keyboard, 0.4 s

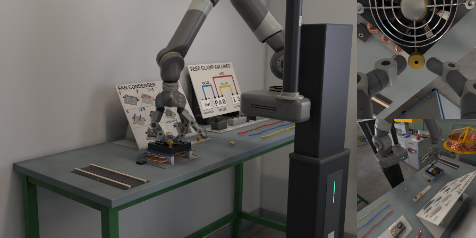R -30 358 1552, 0 100 0, 100 0 -2, 27, tips 0 -26 176, 30 122 159, 0 24 178, -30 125 157. Base. Camera 466, 0 18 98, 100 0 0

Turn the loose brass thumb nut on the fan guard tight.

> f2 x7 thumb 0 -2 0 middle 0 1 0
